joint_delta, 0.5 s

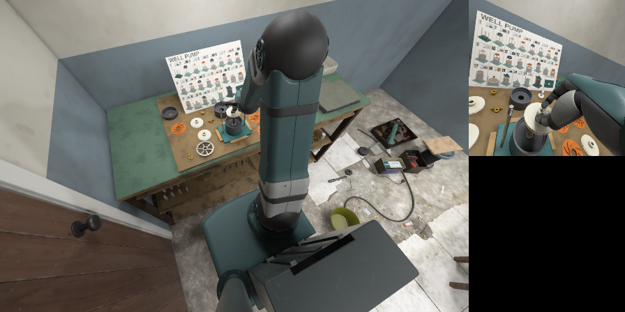R joints 15 20 130 -19 27, 569 -108 187, 31 20 -93, 80 -59 14, 7, tips 15 29 124, 16 58 125, 6 45 64. Torso joints 692. Base. Head -24 60. Camera 1 145 797, 46 -21 -86, -41 -91 0

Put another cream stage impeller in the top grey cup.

R500558498444500493t501505499i501496499m500500500 B500500500
